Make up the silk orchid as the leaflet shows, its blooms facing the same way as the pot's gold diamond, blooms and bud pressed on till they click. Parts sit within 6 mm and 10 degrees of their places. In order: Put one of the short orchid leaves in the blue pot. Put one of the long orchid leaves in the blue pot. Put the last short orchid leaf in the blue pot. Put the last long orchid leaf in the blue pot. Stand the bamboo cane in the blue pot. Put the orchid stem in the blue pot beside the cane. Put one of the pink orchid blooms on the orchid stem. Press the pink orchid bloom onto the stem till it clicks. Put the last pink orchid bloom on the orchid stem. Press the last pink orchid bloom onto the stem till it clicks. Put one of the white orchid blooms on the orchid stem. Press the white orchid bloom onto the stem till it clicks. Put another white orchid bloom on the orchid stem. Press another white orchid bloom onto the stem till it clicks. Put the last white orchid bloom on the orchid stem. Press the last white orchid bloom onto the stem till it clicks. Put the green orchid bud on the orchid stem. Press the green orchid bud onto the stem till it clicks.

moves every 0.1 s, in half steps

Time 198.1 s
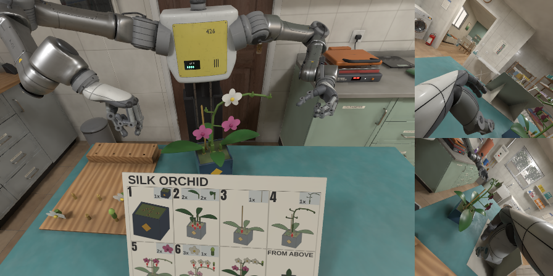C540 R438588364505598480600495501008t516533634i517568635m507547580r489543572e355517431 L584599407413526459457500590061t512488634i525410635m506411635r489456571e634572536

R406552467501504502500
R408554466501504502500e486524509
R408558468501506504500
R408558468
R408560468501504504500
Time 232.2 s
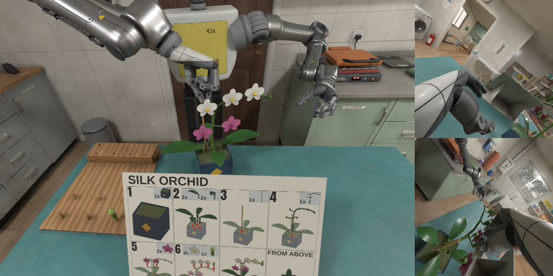C540 R494570376510597477599494515000t517544635i520555636m507547575r489545567e388497409 L584599408413526459457500590061t512488634i525410635m506411635r489456571e634572536

R498518501t502516494i503483493m500500497r500500497
R498500501t502516494i501483493m500500497r500501497
Rt501515494i497486494m500500497r500501497
Rt501514495i494489495m500500497r500501497
Rt501515495i501485494m500500497r500501497
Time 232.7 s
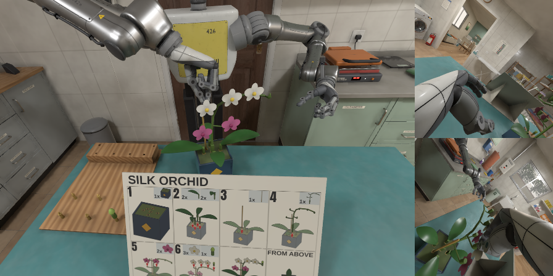C540 R495570376509597477599494515000t517544634i518555635m507547571r489545562e388497409 L584600407413526459457500590061t512488634i525410635m506411635r489456571e634572536

Rt502516494m500501497
Rt502516494
R497500503t501514495i502487495
R495494504499498498500t500505497i501496498m500499504r500499503
R485490505497498499500t498493499i498513501m500500506r500499506
R463492508496498499500t498488499i498519501m500498509r500496508
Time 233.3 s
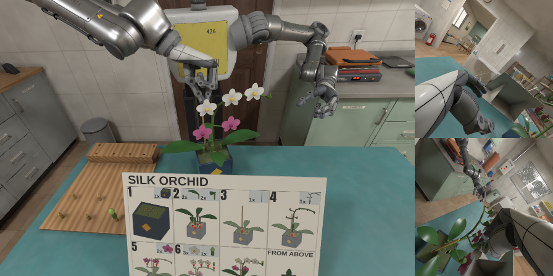C540 R494569376510597477599494516000t517542634i518556635m507548572r489545563e387497410 L584600407413526459457500590061t512488634i525410635m506411635r489456571e634572536

R438502509493496498500t498488500i498514500m499499508r500498507
R411514503491494497500m500499504r500499505
R396526495489494497500m500500502
R391538486487494498500i500501500m500501501
R397548480487492500500
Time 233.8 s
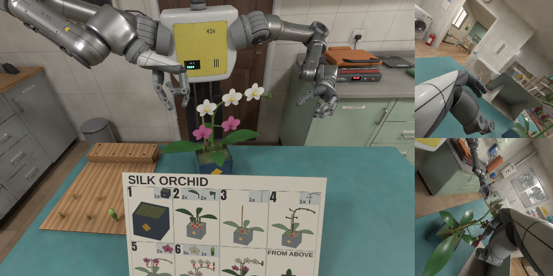C540 R472573375513594468598493521011t515531634i516570635m507547579r489543571e367507421 L584599407413526459457500590061t512488634i525410635m506411635r489456571e634572536

R405556471487492500500
R411564465487494498500
R418572459487494498500
R425576455485492498500
R432578452485492498500
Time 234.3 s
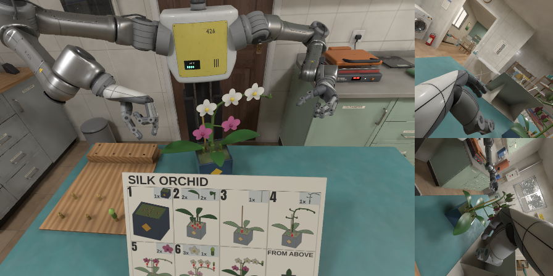C540 R451589366517590459596494528012t515530634i516571635m507547580r489543571e354524428 L584599407413526459457500590061t512488634i525410635m506411635r489456571e634572536

R437582453485494498500
R439584452485494498500
R441586452485494498500
R441586454485494498500
R437586455485494498500
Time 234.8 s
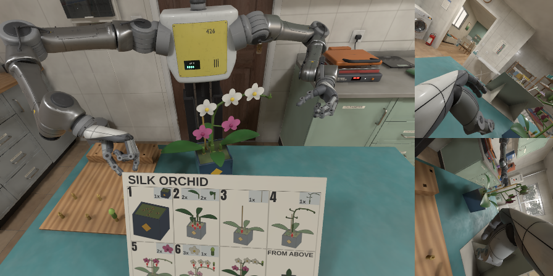C540 R434613351522583449593496535012t515530634i516571635m507547580r489543571e350541428 L584599407413526459457500590061t512488634i525410635m506411635r489456571e634572536

R437584459485492498500e497564497
R438580463485494498500e499560496
R446568469487494498500
R458554473489496499500
R477534480490498501500
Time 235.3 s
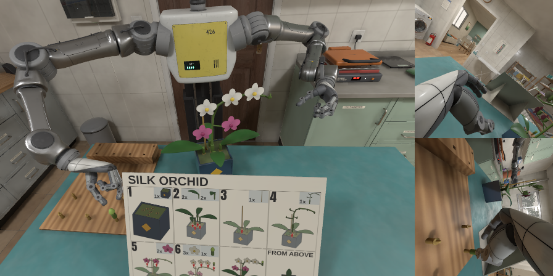C540 R419632341528576442591498542012t515530634i516571635m507547580r489543571e350556428 L584599407413526459457500590061t512488634i525410635m506411635r489456571e634572536

R490520488
R499506496496500501500
hold
R501498502
R501498502500500500500
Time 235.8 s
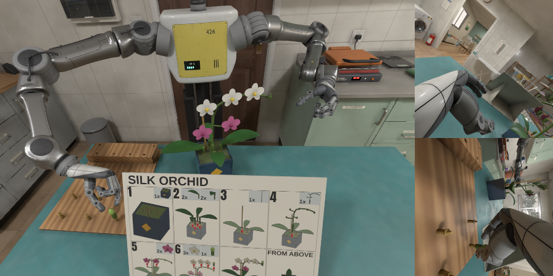C540 R418635339528575439591500542012t515530634i516571635m507547580r489543571e351559427 L584599407413526459457500590061t512488634i525410635m506411635r489456571e634572536

R502500499
R507502496
R513504489497500499500
R515510483
R515512483
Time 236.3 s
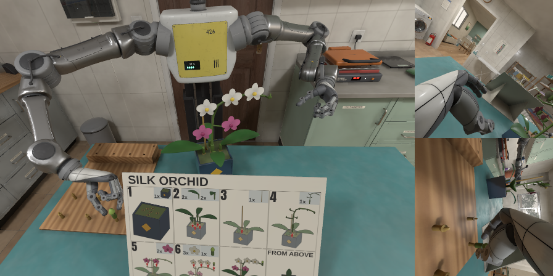C540 R421637336528574439591500542012t515530634i516571635m507547580r489543571e352561425 L584599407413526459457500590061t512488634i525410635m506411635r489456571e634572536

R512510486
R507506489
R503504497
hold
R501498502
